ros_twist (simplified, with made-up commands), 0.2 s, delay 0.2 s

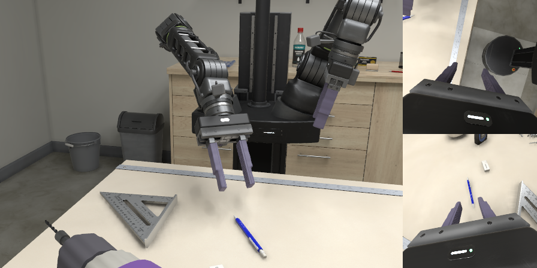R 782 44 972, 60 34 -72, 50 -87 0, 47. L 528 205 1046, 0 -26 -97, -100 0 0, 70. Camera 1526 161 1318, -92 -23 -31, -24 97 0

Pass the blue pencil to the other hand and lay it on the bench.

right_twist: {linear: {x: -0.085, y: -0.028, z: 0.081}, angular: {x: 0.00, y: 0.00, z: 0.00}}
right_gripper: {position: 0.070}
left_twist: {linear: {x: 0.000, y: 0.000, z: 0.000}, angular: {x: 0.00, y: 0.00, z: 0.00}}
left_gripper: {position: 0.070}
